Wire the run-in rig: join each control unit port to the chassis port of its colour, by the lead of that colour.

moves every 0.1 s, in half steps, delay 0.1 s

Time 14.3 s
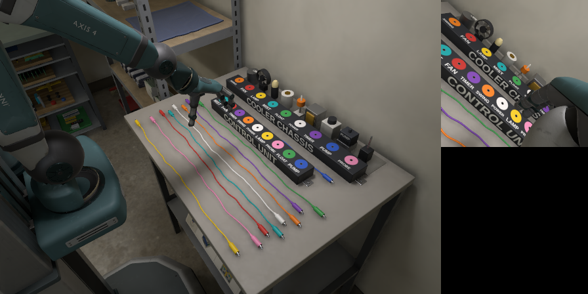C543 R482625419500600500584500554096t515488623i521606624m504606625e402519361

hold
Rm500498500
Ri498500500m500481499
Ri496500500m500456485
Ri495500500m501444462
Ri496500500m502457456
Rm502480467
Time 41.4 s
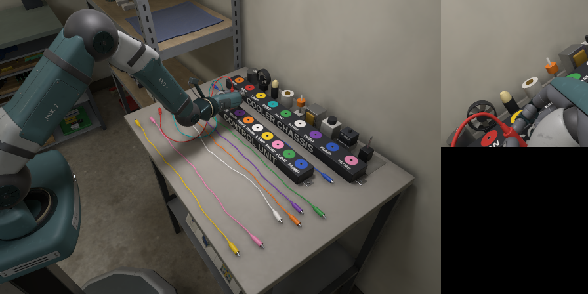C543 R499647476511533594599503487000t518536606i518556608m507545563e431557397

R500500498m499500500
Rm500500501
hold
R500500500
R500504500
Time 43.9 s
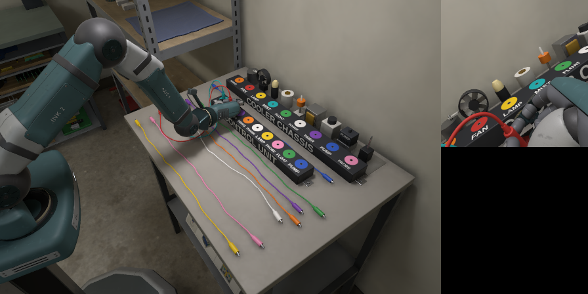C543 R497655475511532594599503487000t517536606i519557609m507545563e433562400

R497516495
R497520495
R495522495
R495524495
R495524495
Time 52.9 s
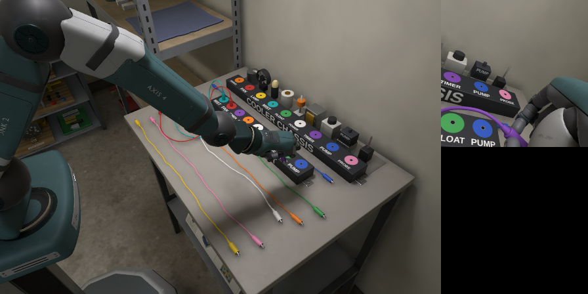C543 R528642392524594524597475502000t517536605i518557608m507546562e431536360

R473494588538508497500t502510496
R471498591538506497500t502511495
R469500591537504500500t502510495
R469500589537504502500t502512494i503488493
R471500589537504502500t501510495i502490494
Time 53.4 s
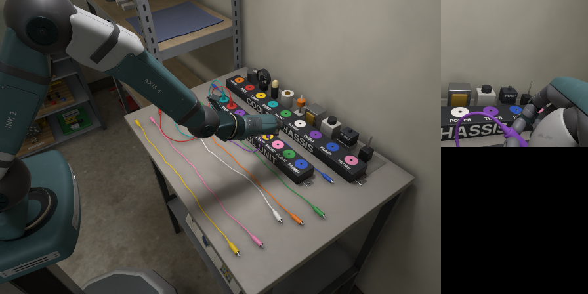C543 R522640413528583549596475488000t518536606i519557608m507546562e429537367

R471500589538502504500t501511495i502489494
R471500589538502504500t501510495
R472500586538500506500i502490494
R472502586539500508500t501511495i502489494
R472504586539498508500t501510495i502490494
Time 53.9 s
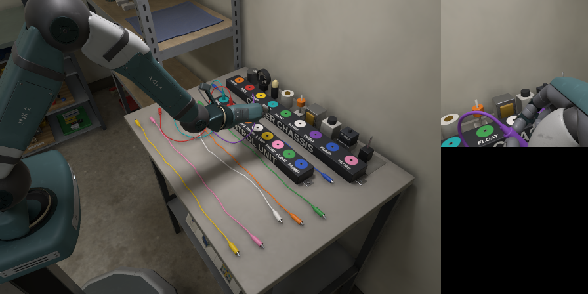C543 R514639438526560575597485478000t518536606i518557608m507546562e430541377

R472506586537498508500
R474514586535496509500
R473526582531496509500
R479536568523496509500t501511495i502489494
R485536551516496507500t501510495i502490494
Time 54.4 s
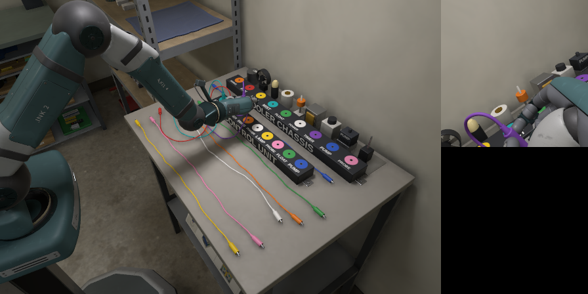C543 R508642459521538590598499478000t517536606i518557608m507546562e433550388

R490524527
hold
hold
hold
hold
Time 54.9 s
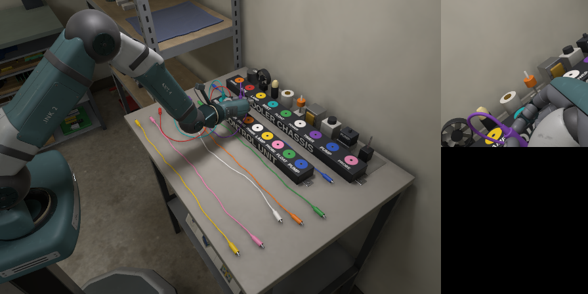C543 R505647466518533593598503480000t517536606i518557608m507546562e434555393

hold
R500498502
hold
hold
hold
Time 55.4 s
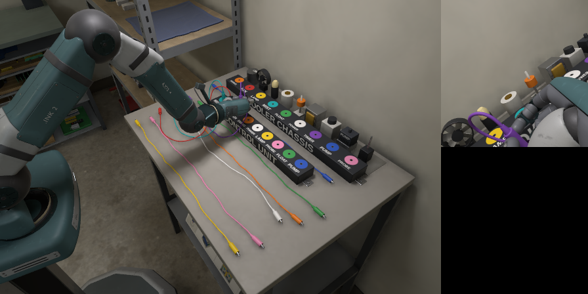C543 R506646466518533593598503480000t517536606i518557608m507546562e434555393

hold
hold
hold
hold
R500516500
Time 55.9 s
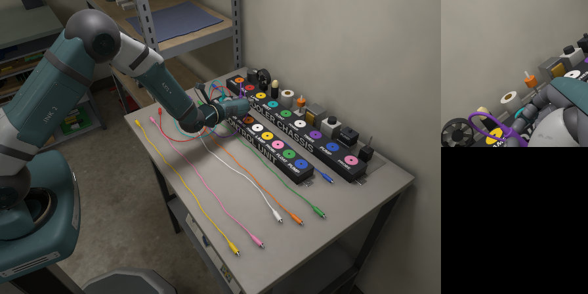C543 R506646466518533593598503480000t517536606i518557608m507546562e434555393

R500530500
R500534500
R500528500
R500520498
R500512498
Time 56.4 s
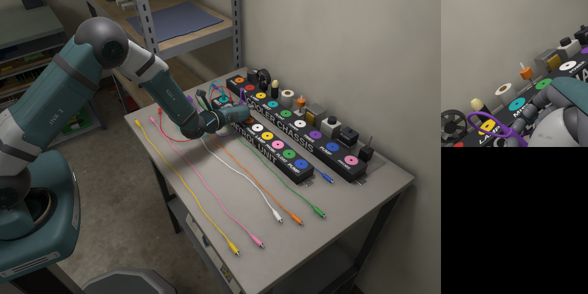C543 R505653466518533593598503480000t517536606i518557608m507546562e436560395

R495508497500500500500
R493508495t502512494i503488493
R493508495t502514493i503486492
R492508494t502516491i503484490
R494510493t502518489i504482488
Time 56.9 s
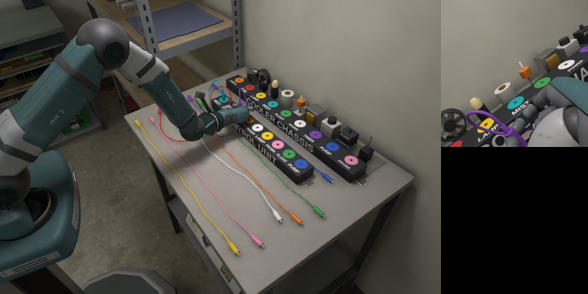C543 R505654465518532593598503480000t518536605i518557608m507546562e437561395

R499508494t502520488i504481487
R498510492t502521487i504480486
R494512493
hold
hold
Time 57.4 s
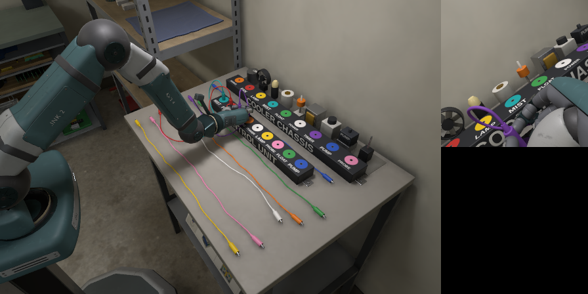C543 R504655464518532593598503480000t519536606i519557609m507546562e437561395

hold
hold
hold
R494512493
R492516494
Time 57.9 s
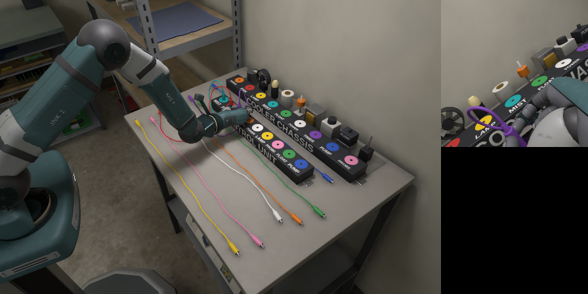C543 R504655464518532593598503480000t519536606i519557609m507546562e437561395

R492520494
R494522493
R494520493
R495524495
Rt502519487i505479484
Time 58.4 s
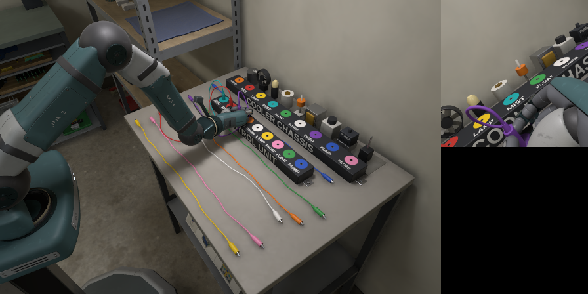C543 R504656464518532593598502480000t519537606i519557609m507546562e437562396

hold
hold
R497512497t500510494i502488493
R500504498t499500500i500499500
R500502498t500498500i500502500
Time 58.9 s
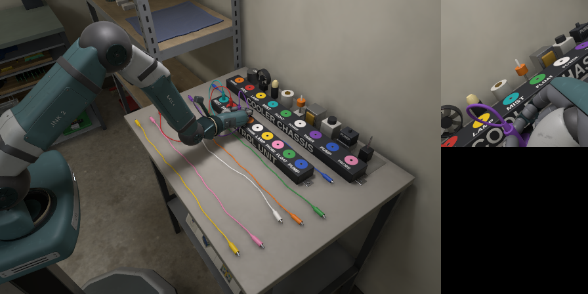C543 R504656464518532593598502480000t519537605i518557609m507546562e437562396

Rt500496501i500504500
Rt500493500i500509499m500499503
Rt499491501m500499505
Rt499496501i499505499m500498509
R500498498i499500499m500499506
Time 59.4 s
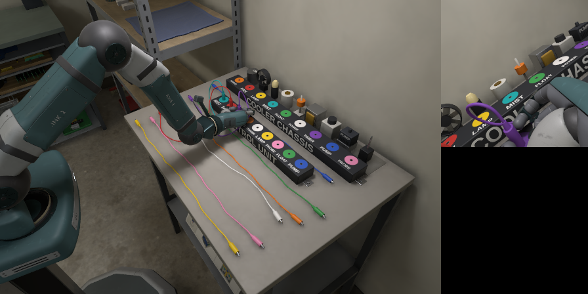C543 R503656464518533593598503480012t518528606i518566608m507544566e437562396

R496486482500502500500m499498508
R494470464500504500500m499500508
R494448448493504495500i500499500m500501506
R500436438484504493500m500501501
R508444437475502489500
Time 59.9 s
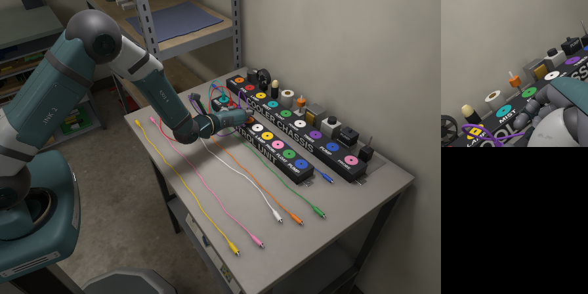C543 R503649455521536591597500478011t518529607i517566608m506543577e435555391

R515460439468500487500m500500498
R518472445464498486500
R520476444462498488500
R520478444462496488500
R520480444462496488500
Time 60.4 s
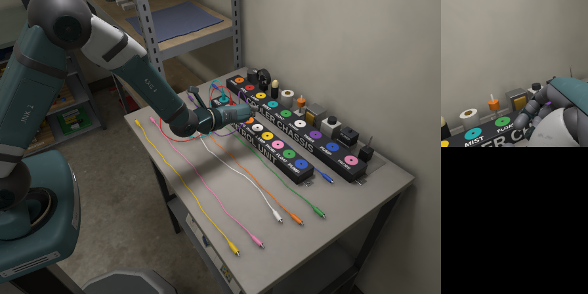C543 R507640440525558577597483481011t518529607i517565608m506543575e429542380

R520484442463496490500
R520488442463494490500
R521490440463494492500
R521494440463494492500
R521494440461492492500
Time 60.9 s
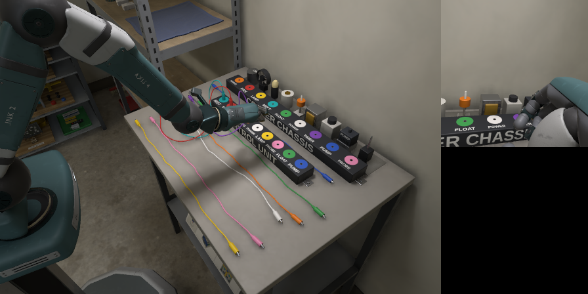C543 R512637424528578556595470494011t518529607i517565608m506543575e426535371

R521496440462492494500
R523496439462490494500
R523500439462490496500
R523498439462490496500
R521498440464488496500
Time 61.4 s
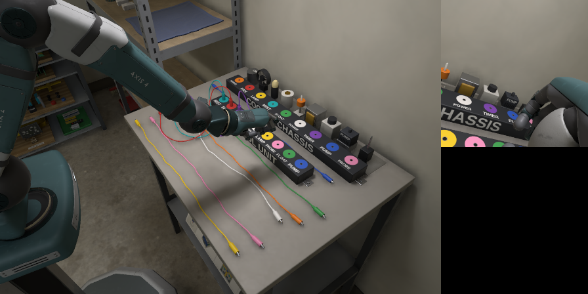C543 R518637408529591529593466513011t518529607i517565608m506543575e424533365

R521498438463488498500
R522500435463488500500
R524500435463486500500
R522504435463486500500
R524510433465486500500
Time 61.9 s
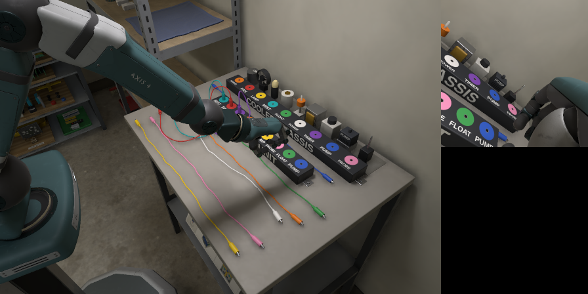C543 R523637391529596501590473535011t518529607i517565608m506543575e424532360

R525518429466486502500
R528534422464486504500
R529548418466486504500
R529562418472490504500
R526568424476494503500
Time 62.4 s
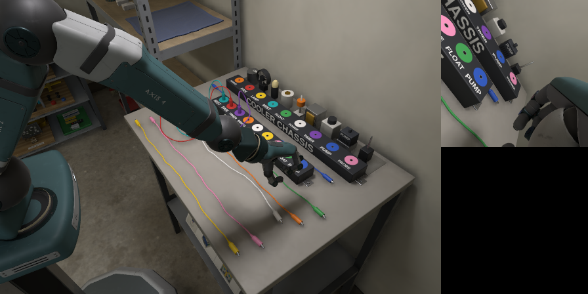C543 R530646371528593475585488552011t518529607i517565608m506543575e430535356

R520562436482496504500
R516548451486496503500
R508526474
hold
R500500498
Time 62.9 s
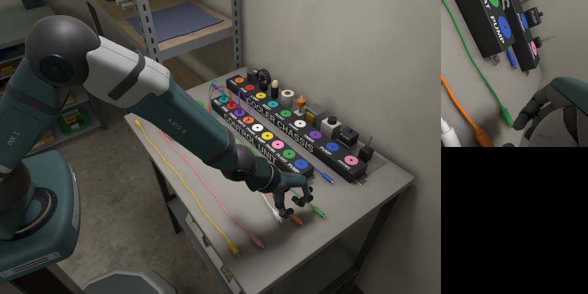C543 R534658358527590465583497556011t518529607i517565608m506543575e440543353

hold
R500502498
R503518495
R507536494500502500500
R509548494
R507548496
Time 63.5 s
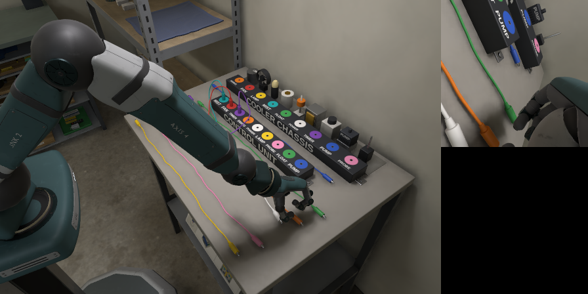C543 R535661358526590465583497555011t518529607i517565608m506543575e443546353

R498536502
R492522508500498498500
R494508508
hold
hold
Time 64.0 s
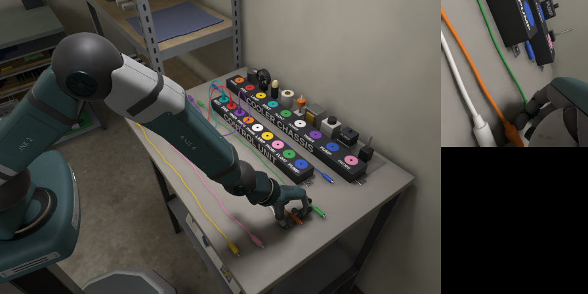C543 R535669358527590465583496556010t517529606i517565608m506543575e447550353

Rt501504500i500495500
hold
hold
Rt501503500i501495500
hold
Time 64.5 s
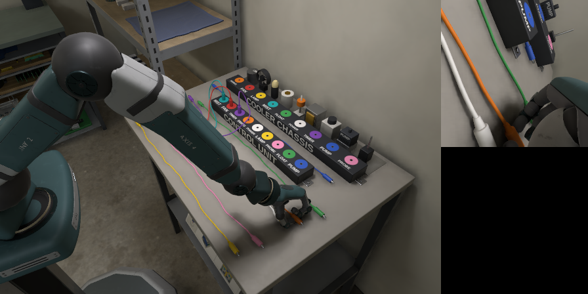C543 R535669358527590465583496556005t517532606i518561607m506543575e446550353

Rt501498500i501495500
Ri500500501
Rt501506497i501494497m500500498
Rt502515493i503487492m500500497
Rt503520489i504483488m500500497
Rt502518490m500500497
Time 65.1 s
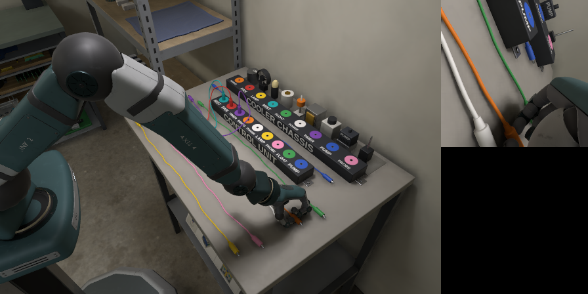C543 R535669358527590465583496556001t518534605i519557607m506543573e447550353

R500504500t502519489i504482488m500500497
Rt502519490m500500497
Rt502518490i504481488m500500497
hold
R498494502m500500497
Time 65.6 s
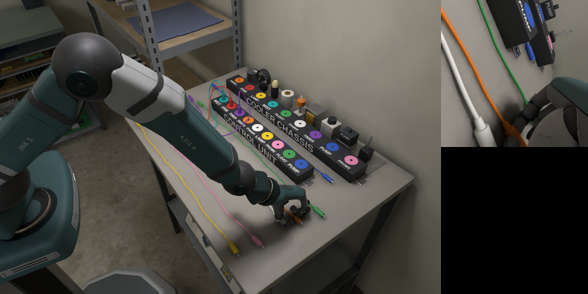C543 R535669358528590466583496556000t518536605i519557607m506543568e447550353

R495478507502502502500
R495460513510508498500t502517490i504482488m500500497
R492450520520516496500t501513493i503486491m500500497
R492446526525520494500t500509495i502489493
R494444530529522493500t500507496i502491494m500501498
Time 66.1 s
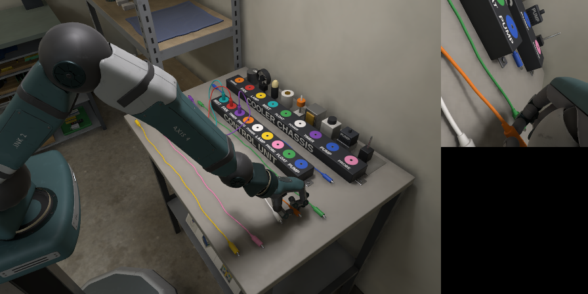C543 R534662361527592471586491551000t518536605i519556608m506543564e442546354

R493446534531522493500
R492448537534522494500m500502499
R488454540534520494500
R489458543534520494500
R487464550536518496500
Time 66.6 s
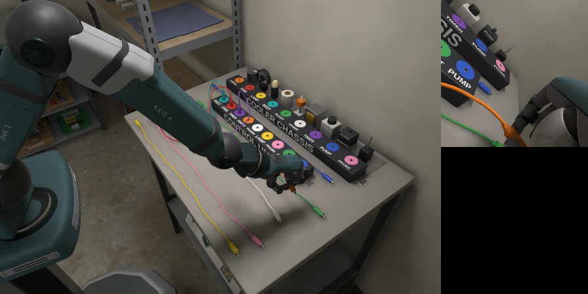C543 R532648371528596492593475528001t518535605i519556608m506545562e434538355

R486470556536516496500
R485478563536514496500t501509496i502490494
R485484569538512497500
R482492574539510499500
R480496576539508499500t501511495i502488492
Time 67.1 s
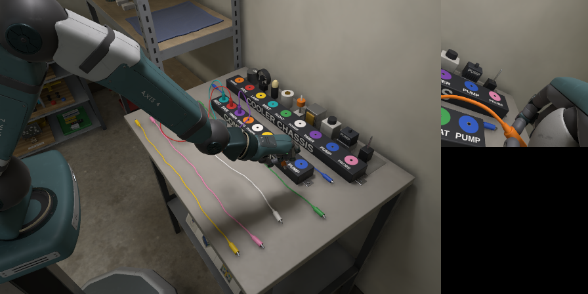C543 R528641387532593520594466505001t518535605i519556608m506546562e430535359

R479500579539508499500t502513494i503486491
R479500579539506501500t502515492i503485489
R481500578540506503500t503517491i501483488
R481500578540506503500t503519489i503481486
R481500578540504503500
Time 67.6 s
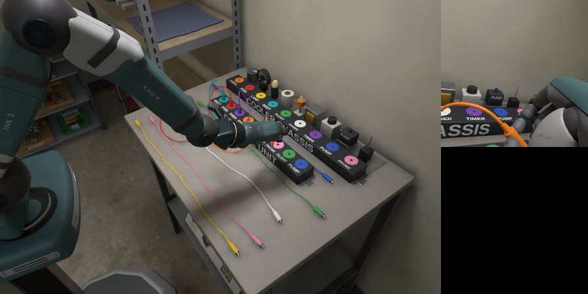C543 R523640407534581548594469487001t517535605i519556608m506546562e430537366

R481500578540504505500
R481500578539502508500t503517490i504483487
R481500578539502508500
R483502578539502508500t502514493i503485490
R482504576539500510500t502510496i503489493m500500499
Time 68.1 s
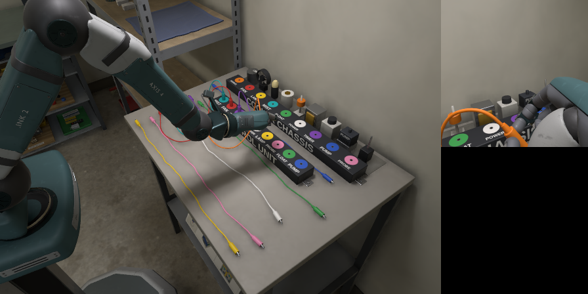C543 R518639428532562572595481474000t517536605i519556608m506546562e432541374

R481510578537500510500t501507497i502491494
R479520581538498512500m500499500
R482530576533498511500t501508496i502490493m500500501
R485538563524496507500t501509496
R489532543513496503500t501508497i502491494
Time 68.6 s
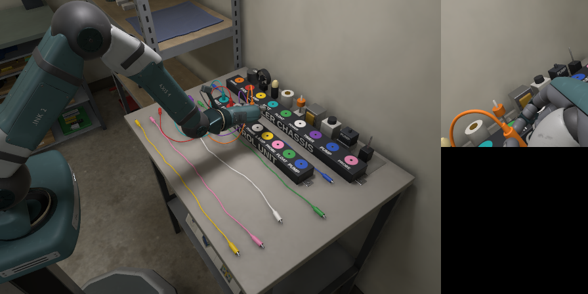C543 R514642449527538589596500471001t518535606i519556608m506545562e435550385

R494516520
R499504504502500502500
hold
hold
hold
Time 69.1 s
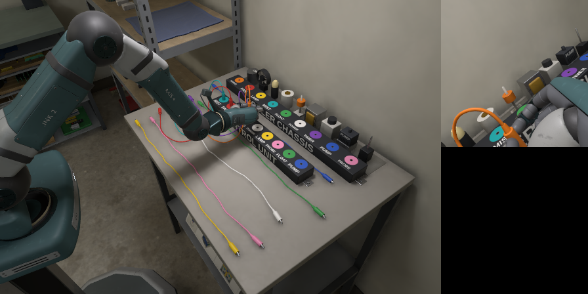C543 R512647455525532591596503473001t518535606i519556608m506545562e437555389

hold
hold
R503520493
R506538488500502500500
R497538495500500500500
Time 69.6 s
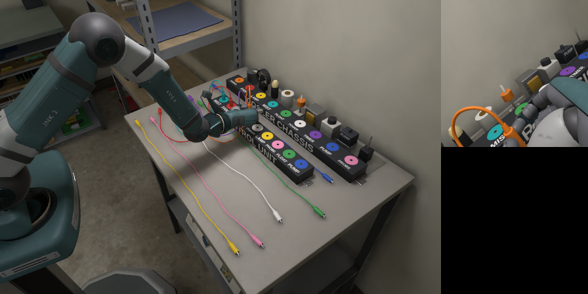C543 R513649454525532591596503472001t518535606i519556608m506545562e438555389

R485524505500498500500
R472510512500496500500
R469504515500494500500
R467500518500494500500
R469496517500494500500
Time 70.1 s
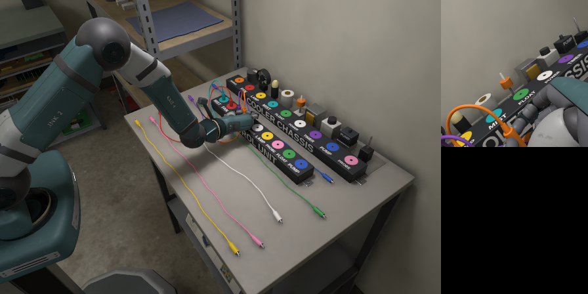C543 R507654456523532592597503475001t518535606i519556608m506545562e438559391

R480480511
R498466502
R526472490500504500500
R549494481500508500500
R546518484
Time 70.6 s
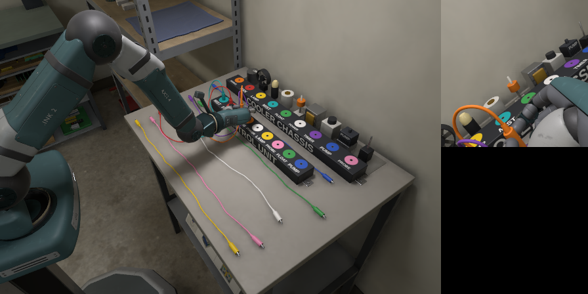C543 R508649456523532592597503475001t518535606i519556608m506545562e436555391

R526530488500504500500
R509526494
R501516496
R497506497
R495504495t501509496i502490493
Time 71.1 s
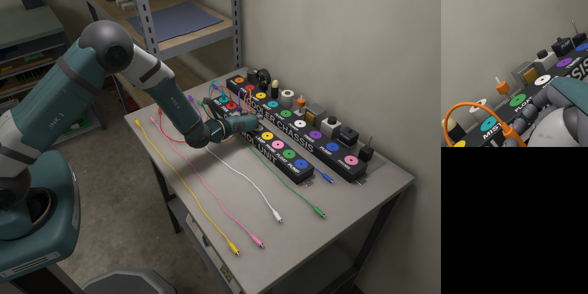C543 R512654454525532591596503473001t518535606i519556608m506545562e440560391

R493504495t501511495i503488492
R493504495t501513493i503486490
R497504495t502515492i504485489
R499506496t502517491i504483488
R497508497t502519490i504481486
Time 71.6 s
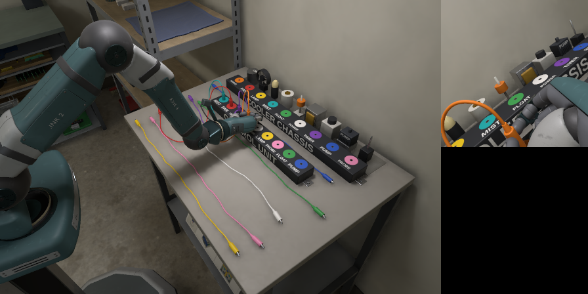C543 R512654453525532591596503473001t518535605i519556607m506545562e440560391

R494510499
R492510500
Ri504481485
hold
hold
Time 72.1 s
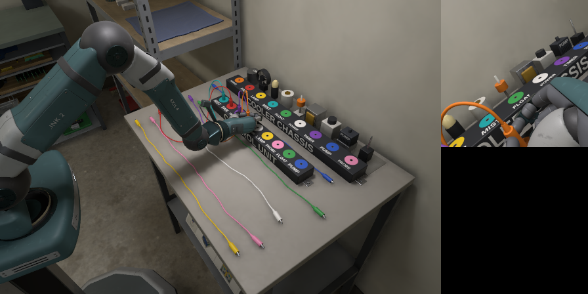C543 R511655454525532591596503473000t518536605i519557608m506545562e440560391

R495512497
R495516497
R493520497
R493522497498500502500
R495524497
R495524497t503518489i504481486
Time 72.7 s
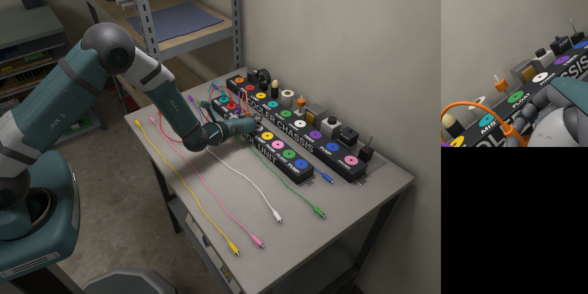C543 R511656454525532592596502473000t518536605i519557608m506545562e440561391

hold
hold
hold
hold
R493524495
R493526495
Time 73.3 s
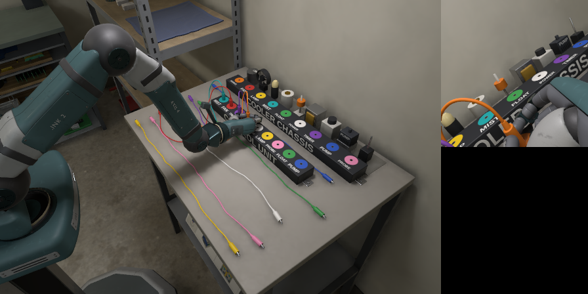C543 R511656454525532591596502473000t519537605i519557608m506545562e441562391

R493526495
R493528495
hold
hold
R493524495
